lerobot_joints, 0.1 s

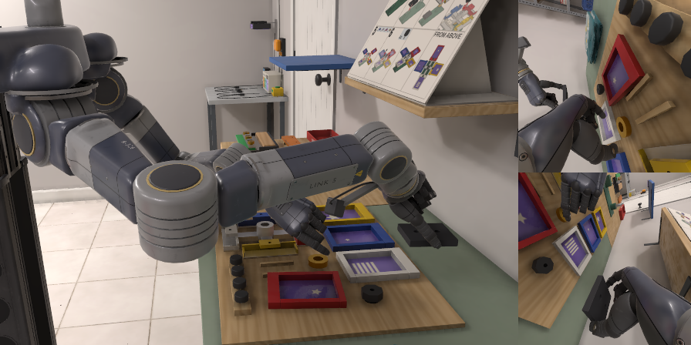R joints 50 81 -83 69 105 -49 -88, 666 -240 152, 61 -8 -79, 12 99 -1, 45, tips 15 6 124, 16 87 125, 6 45 63, -10 43 56, -22 42 51. L joints 14 39 -72 96 8 -60 -22, 520 -65 57, 67 18 -72, -25 97 1, 34, tips 15 -13 124, 15 -80 125, 6 -43 74, -10 -40 66, -22 -39 60. Torso joints 537. Base. Camera 282 -987 517, 13 94 -31, 99 -14 -2
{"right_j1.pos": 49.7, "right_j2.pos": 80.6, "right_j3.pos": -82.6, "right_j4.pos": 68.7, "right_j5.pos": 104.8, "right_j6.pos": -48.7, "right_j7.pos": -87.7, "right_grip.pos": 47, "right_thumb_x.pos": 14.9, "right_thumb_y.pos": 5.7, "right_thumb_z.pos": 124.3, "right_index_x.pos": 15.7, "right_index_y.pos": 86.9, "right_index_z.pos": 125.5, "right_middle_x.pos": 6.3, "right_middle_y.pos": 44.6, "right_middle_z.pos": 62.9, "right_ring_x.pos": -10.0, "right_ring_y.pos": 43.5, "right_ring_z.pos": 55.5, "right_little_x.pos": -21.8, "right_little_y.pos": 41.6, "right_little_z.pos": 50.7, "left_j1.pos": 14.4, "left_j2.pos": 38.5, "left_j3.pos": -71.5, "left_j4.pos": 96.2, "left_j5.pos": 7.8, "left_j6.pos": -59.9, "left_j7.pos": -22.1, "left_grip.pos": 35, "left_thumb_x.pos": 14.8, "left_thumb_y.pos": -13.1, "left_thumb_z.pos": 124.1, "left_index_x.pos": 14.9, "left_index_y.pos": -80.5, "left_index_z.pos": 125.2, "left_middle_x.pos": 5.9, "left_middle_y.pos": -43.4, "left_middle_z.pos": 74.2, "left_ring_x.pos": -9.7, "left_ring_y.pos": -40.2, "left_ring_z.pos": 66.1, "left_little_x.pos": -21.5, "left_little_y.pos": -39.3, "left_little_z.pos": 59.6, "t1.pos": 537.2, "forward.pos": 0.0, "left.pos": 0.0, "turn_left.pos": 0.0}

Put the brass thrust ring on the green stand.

{"right_j1.pos": 49.7, "right_j2.pos": 80.6, "right_j3.pos": -82.6, "right_j4.pos": 68.7, "right_j5.pos": 104.8, "right_j6.pos": -48.7, "right_j7.pos": -87.7, "right_grip.pos": 31, "right_thumb_x.pos": 16.1, "right_thumb_y.pos": 26.5, "right_thumb_z.pos": 123.2, "right_index_x.pos": 16.9, "right_index_y.pos": 66.3, "right_index_z.pos": 124.2, "right_middle_x.pos": 6.3, "right_middle_y.pos": 44.6, "right_middle_z.pos": 62.8, "right_ring_x.pos": -10.2, "right_ring_y.pos": 43.7, "right_ring_z.pos": 55.3, "right_little_x.pos": -21.4, "right_little_y.pos": 41.6, "right_little_z.pos": 50.7, "left_j1.pos": 14.5, "left_j2.pos": 38.4, "left_j3.pos": -71.6, "left_j4.pos": 95.8, "left_j5.pos": 7.7, "left_j6.pos": -59.3, "left_j7.pos": -22.2, "left_grip.pos": 35, "left_thumb_x.pos": 14.6, "left_thumb_y.pos": -12.7, "left_thumb_z.pos": 124.2, "left_index_x.pos": 14.8, "left_index_y.pos": -80.6, "left_index_z.pos": 125.2, "left_middle_x.pos": 6.0, "left_middle_y.pos": -43.5, "left_middle_z.pos": 74.3, "left_ring_x.pos": -9.8, "left_ring_y.pos": -40.2, "left_ring_z.pos": 65.3, "left_little_x.pos": -21.4, "left_little_y.pos": -39.4, "left_little_z.pos": 59.6, "t1.pos": 537.2, "forward.pos": 0.0, "left.pos": 0.0, "turn_left.pos": 0.0}
